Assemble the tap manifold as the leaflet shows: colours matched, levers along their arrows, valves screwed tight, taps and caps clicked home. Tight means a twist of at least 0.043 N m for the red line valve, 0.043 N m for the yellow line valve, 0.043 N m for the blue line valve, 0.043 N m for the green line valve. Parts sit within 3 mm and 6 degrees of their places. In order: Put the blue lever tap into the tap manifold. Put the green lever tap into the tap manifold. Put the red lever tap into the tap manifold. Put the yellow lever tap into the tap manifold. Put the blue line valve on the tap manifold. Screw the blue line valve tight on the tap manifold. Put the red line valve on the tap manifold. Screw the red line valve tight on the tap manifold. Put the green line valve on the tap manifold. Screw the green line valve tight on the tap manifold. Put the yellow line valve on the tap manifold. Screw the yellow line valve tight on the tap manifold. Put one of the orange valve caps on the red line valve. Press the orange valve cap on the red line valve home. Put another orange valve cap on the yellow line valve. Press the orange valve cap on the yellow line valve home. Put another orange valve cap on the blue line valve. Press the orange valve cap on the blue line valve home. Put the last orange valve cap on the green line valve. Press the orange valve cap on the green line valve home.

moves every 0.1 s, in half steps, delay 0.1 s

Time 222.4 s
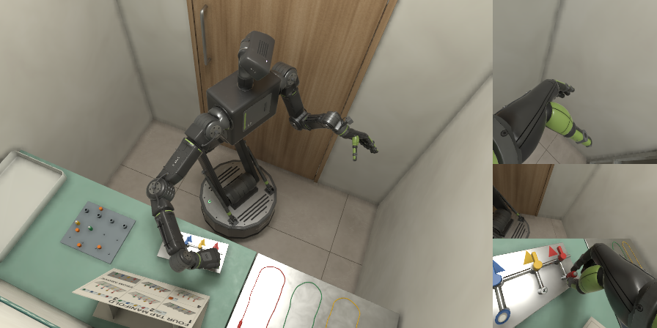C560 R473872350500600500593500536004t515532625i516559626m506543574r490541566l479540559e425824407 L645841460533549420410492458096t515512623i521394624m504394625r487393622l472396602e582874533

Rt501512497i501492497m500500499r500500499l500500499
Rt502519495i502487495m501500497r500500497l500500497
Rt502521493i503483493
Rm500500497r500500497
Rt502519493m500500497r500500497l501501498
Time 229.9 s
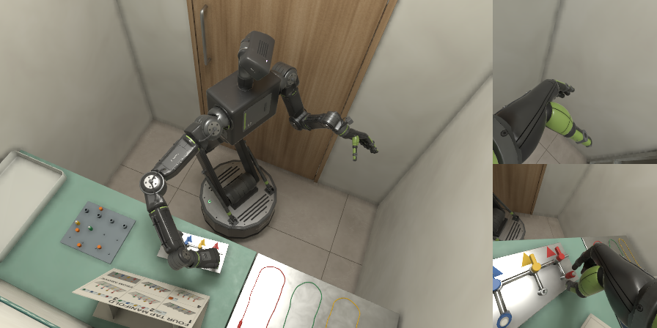C560 R472871350501600499593499538014t515526625i515567626m506543574r490540566l479539559e421810406 L645841460533549420410492458096t515512623i521394624m504394625r487393622l472396602e582873533

R500498504500480504500
hold
R498498502500498502500
hold
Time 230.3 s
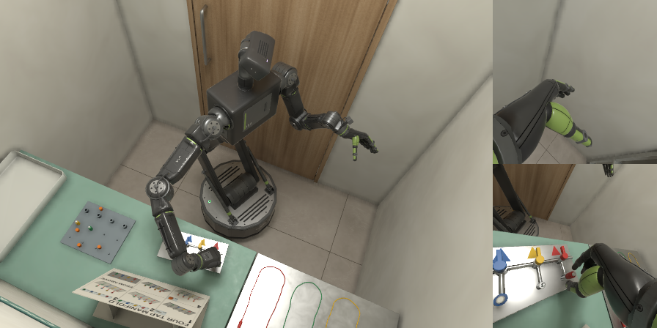C560 R472871350500600500586500551014t515526625i515567626m506543574r490540566l479539559e426814403 L645841460533549420410492458096t515512623i521394624m504394625r487393622l472396602e582874533

R500498502
hold
hold
R500500504
R502504504
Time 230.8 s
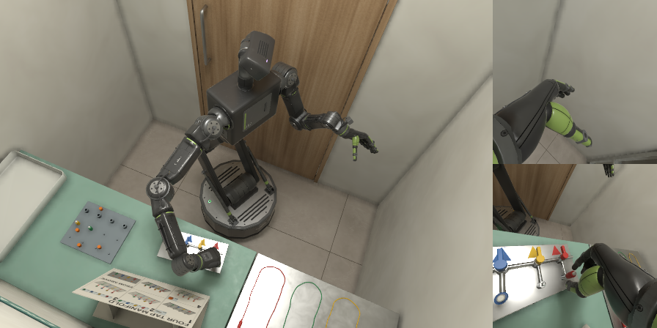C560 R472871350500600500586500551014t515526625i515567626m506543574r490540566l479539559e427814403 L645841460533549420410492458096t515512623i521394624m504394625r487393622l472396602e582874533

hold
R500500502
R500498502
hold
